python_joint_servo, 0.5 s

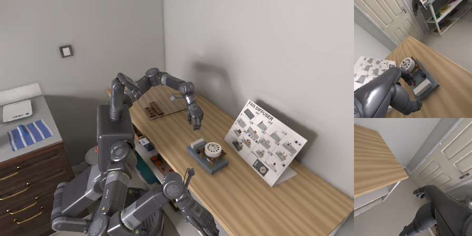R joints 119 111 -72 114 -109 97 -141, 300 -604 182, 0 0 -100, 70 -71 0, 96, tips 15 -12 123, 21 106 124, 4 106 125, -13 107 122, -28 104 102. L joints 119 33 -91 98 114 -59 -13, 485 8 160, 0 0 -100, -21 98 0, 46, tips 15 -16 125, 23 -77 125, 6 -78 125, -10 -41 66, -21 -40 59. Torso joints 164. Base. Camera 90 -1040 1033, 22 78 -59, 96 -28 -1
right.servo_j([2.077, 1.946, -1.261, 1.986, -1.901, 1.693, -2.453])
right.gripper.move(0.096)
right.move_thumb(0.015, -0.012, 0.123)
right.move_index(0.021, 0.106, 0.124)
right.move_middle(0.004, 0.106, 0.125)
right.move_ring(-0.013, 0.107, 0.122)
right.move_little(-0.028, 0.104, 0.102)
left.servo_j([2.071, 0.572, -1.593, 1.719, 1.984, -1.038, -0.229])
left.gripper.move(0.046)
left.move_thumb(0.015, -0.016, 0.125)
left.move_index(0.023, -0.077, 0.125)
left.move_middle(0.006, -0.078, 0.125)
left.move_ring(-0.010, -0.041, 0.066)
left.move_little(-0.021, -0.040, 0.059)
torso.move(0.164)
base.move(0.000, 0.000, 0.000)

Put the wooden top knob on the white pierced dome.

right.servo_j([2.075, 1.947, -1.267, 1.985, -1.903, 1.687, -2.453])
left.servo_j([2.135, 1.038, -1.651, 2.070, 1.900, -1.047, -0.068])
left.move_ring(-0.010, -0.040, 0.065)
left.move_little(-0.022, -0.040, 0.059)
torso.move(0.165)
